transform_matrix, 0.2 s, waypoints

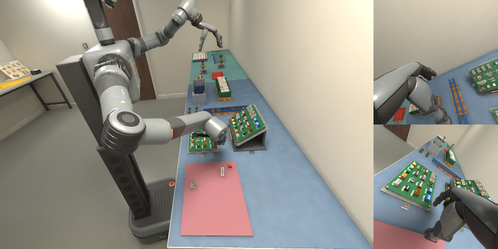R 436 -274 925, 0 0 -100, 48 88 0, 39, tips 17 8 124, 27 85 125, 6 44 75, -13 41 67. L 551 95 1323, 0 0 -100, -100 0 0, 96, tips 17 13 122, 29 -106 123, 6 -107 125, -18 -107 121. Base. Camera 221 -877 1509, 11 82 -56, 97 -22 -12
right matrix: -0.876 0.482 0.000 0.436 0.482 0.876 0.005 -0.274 0.002 0.004 -1.000 0.925; gripper: 0.039; thumb: 0.017 0.008 0.124; index: 0.027 0.085 0.125; middle: 0.006 0.044 0.075; ring: -0.013 0.041 0.067
left matrix: 0.000 -1.000 0.000 0.551 -1.000 0.000 -0.001 0.095 0.001 0.000 -1.000 1.323; gripper: 0.096; thumb: 0.017 0.013 0.122; index: 0.029 -0.106 0.123; middle: 0.006 -0.107 0.125; ring: -0.018 -0.107 0.121
base: 0.000 0.000 0.000

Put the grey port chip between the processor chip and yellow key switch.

right matrix: -0.868 0.497 0.001 0.432 0.497 0.868 -0.004 -0.334 -0.003 -0.003 -1.000 0.919; thumb: 0.017 0.008 0.123
left matrix: 0.001 -1.000 0.000 0.551 -1.000 -0.001 -0.001 0.095 0.001 0.000 -1.000 1.322
